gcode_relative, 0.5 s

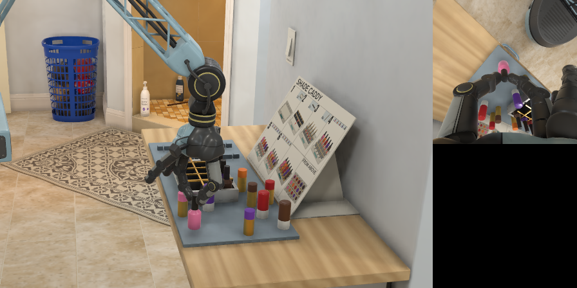R 560 -356 112, -3 6 -100, -52 85 7, 10, tips 0 -18 175, 30 117 163, 0 15 177, -30 117 163. Camera 105 -1649 738, 34 88 -34, 94 -35 4

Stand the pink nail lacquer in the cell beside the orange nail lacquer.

G91 G1 X39.3 Y78.4 Z59.8 A0.0 B0.0 C0.0 S0.0
M100 (index) 0.0 -11.5 7.9
M100 (ring) 0.0 -12.0 8.1
